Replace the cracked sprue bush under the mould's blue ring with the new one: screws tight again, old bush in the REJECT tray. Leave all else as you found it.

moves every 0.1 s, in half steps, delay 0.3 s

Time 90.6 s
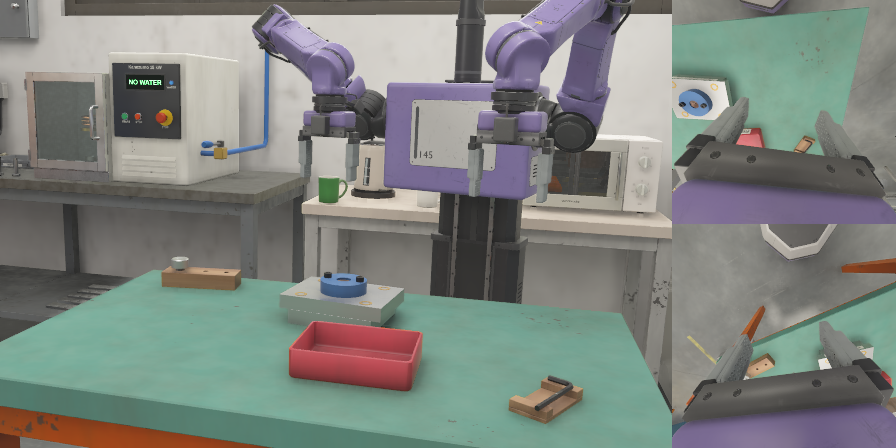C510 R497541595500600500587500451094e464463669 L567537516500600500587500451094e619451574

hold
B504500498
B514500494
B528500487
B540499481
B551499477
L494504495 B558499475
B561499473
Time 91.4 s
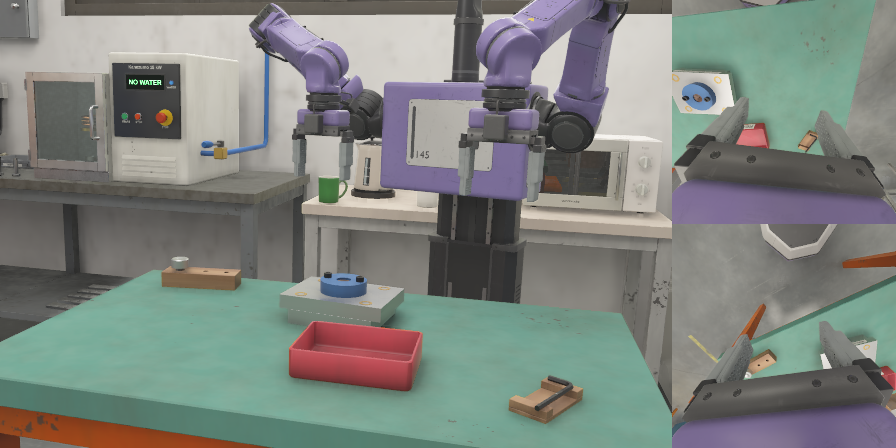C510 R490540590500600499586500448094e459462664 L557537508500600500585500448094e610451564

B561498471
B558498473
B551499478
B542499484
B530499487
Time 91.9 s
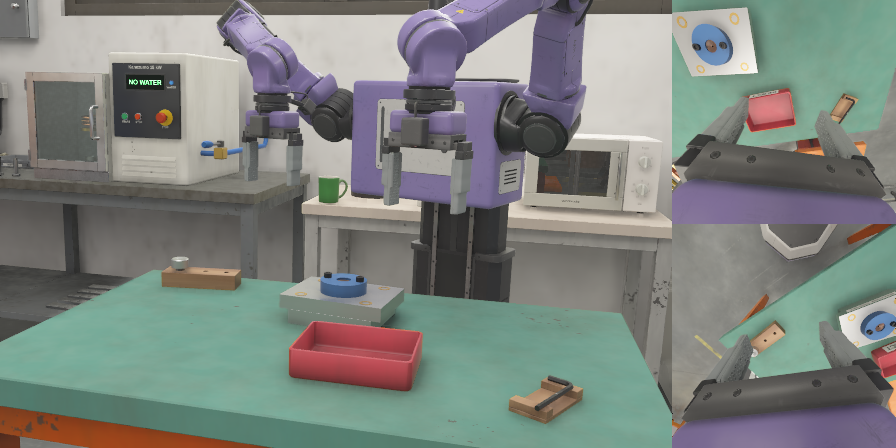C510 R465541571500600500580500440094e443463649 L524538483500600500580500440094e583451534

B516500493
hold
hold
hold
hold
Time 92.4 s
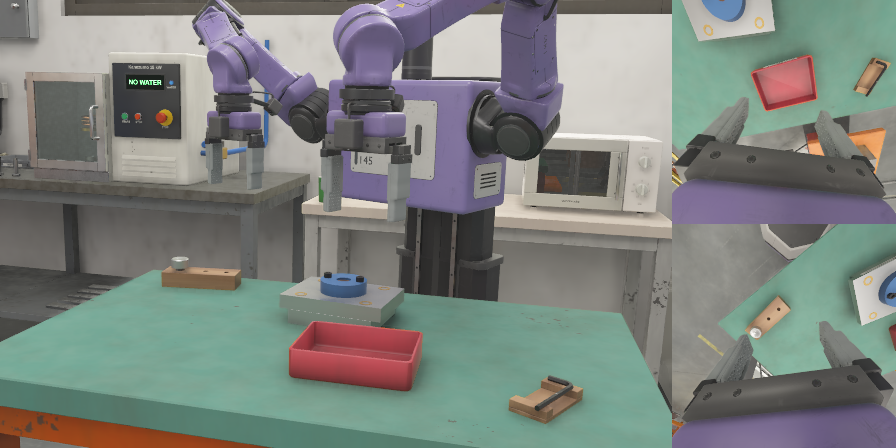C510 R454541564500600500577500437094e435463643 L509538473500600500577500437094e571451522

hold
hold
hold
hold
hold
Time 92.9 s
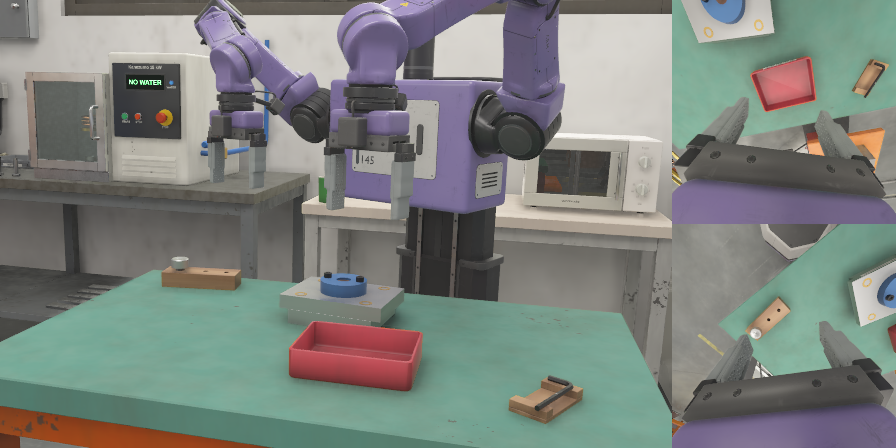C510 R455541564500600500578500437094e435463643 L510538473500600500577500437094e571451522

hold
hold
L510506495500514500486
L520512488500534500500
L539524476500566500500
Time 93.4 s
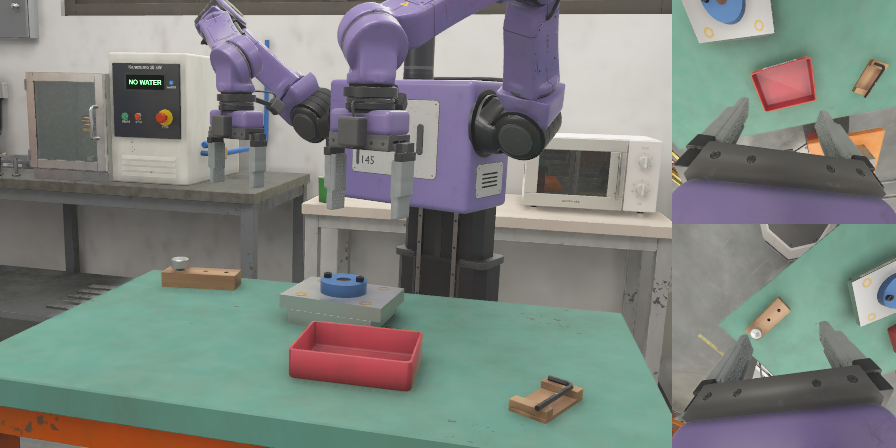C510 R455541564500600500578500437094e435463643 L510538474500600500577500437094e571451522

L555536463500592500500
L566544457500612500500
L572548453500620500500e585550438
L573548455500624500500e588560441
L574548453500626500500
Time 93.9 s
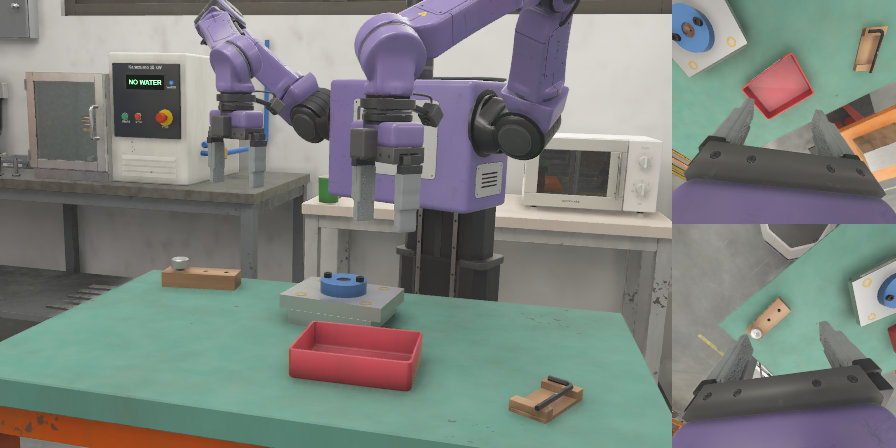C510 R455541565500600500578500437094e435463643 L518543468500600500538500407080e581455515

L574548453500626500500
L573548452500626500500
L573548452498626499500
L574550453497626500500
L574548453499626502500e568578479
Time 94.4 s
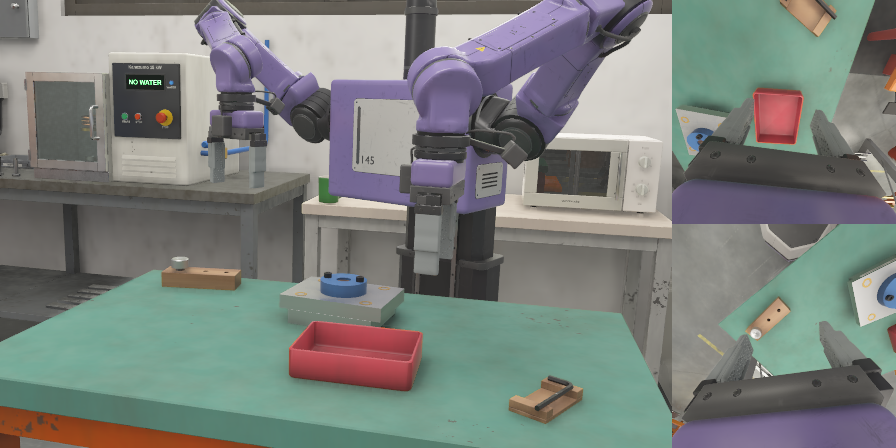C510 R455541565500600500578500437094e435463643 L534553458500600501448501414080e599469504

L574548453500626500500e564580484
L574548453500626500500
L574548453498626499500
L572548453498624499500
L567544455499618502500
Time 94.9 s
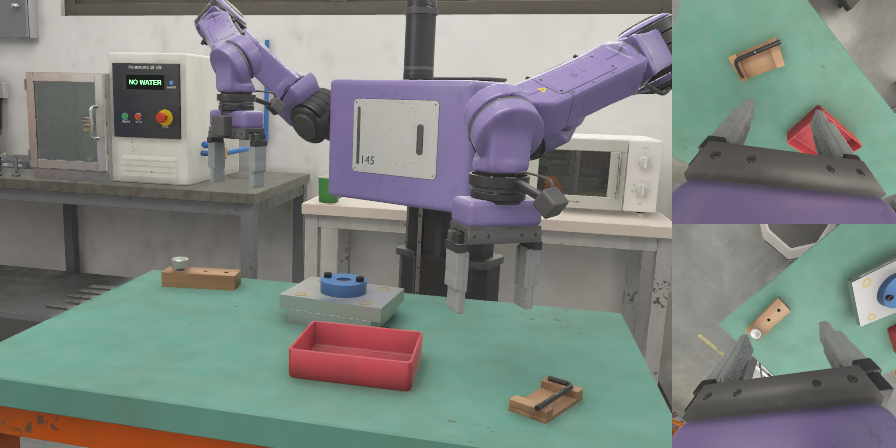C510 R455541565500600500578500437094e435463643 L550564448500600501400500491080e613485499

L555536466500594500500
L541526477500568500500
L522514487498538499500
L510506495500518500500
hold
